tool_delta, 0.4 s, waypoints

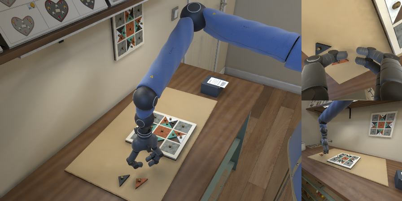R -31 950 838, -1 100 0, 91 1 42, 20, tips 0 -22 159, 15 21 160, -15 20 160. Base. Camera 1004, 0 58 81, 100 1 0

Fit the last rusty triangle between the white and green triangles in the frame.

R447454505499500498501t500500500i500500500m500500500 B500500500
